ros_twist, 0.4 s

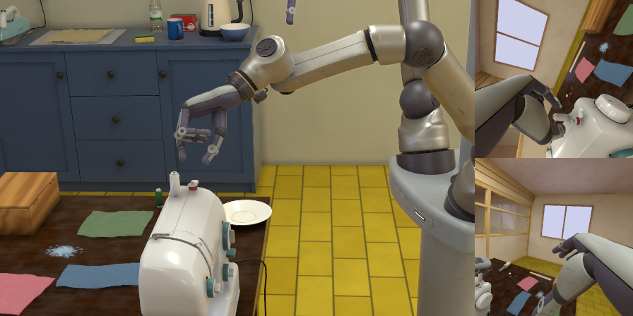R 476 -100 545, 52 48 -71, 85 -20 50, 106, tips 16 -12 136, 28 115 137, 6 116 138, -18 116 134. L 719 286 337, 32 48 -82, -92 36 -15, 12, tips 17 -27 137, 25 -75 138, 6 -36 99, -11 -31 88. Camera 878 1680 890, -16 -91 -37, -98 19 -4

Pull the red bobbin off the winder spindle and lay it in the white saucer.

right_twist: {linear: {x: 0.000, y: 0.000, z: 0.000}, angular: {x: 0.00, y: 0.00, z: 0.00}}
right_gripper: {position: 0.106}
right_thumb: {thumb_x: 0.000, thumb_y: 0.000, thumb_z: 0.000}
right_index: {index_x: 0.000, index_y: 0.000, index_z: 0.000}
right_middle: {middle_x: 0.000, middle_y: 0.000, middle_z: 0.000}
right_ring: {ring_x: 0.000, ring_y: 0.000, ring_z: 0.000}
left_twist: {linear: {x: 0.005, y: 0.006, z: -0.026}, angular: {x: 0.00, y: 0.00, z: 0.00}}
left_gripper: {position: 0.013}
left_thumb: {thumb_x: 0.000, thumb_y: 0.000, thumb_z: 0.000}
left_index: {index_x: 0.000, index_y: 0.000, index_z: 0.000}
left_middle: {middle_x: 0.000, middle_y: 0.000, middle_z: 0.000}
left_ring: {ring_x: 0.000, ring_y: 0.000, ring_z: 0.000}
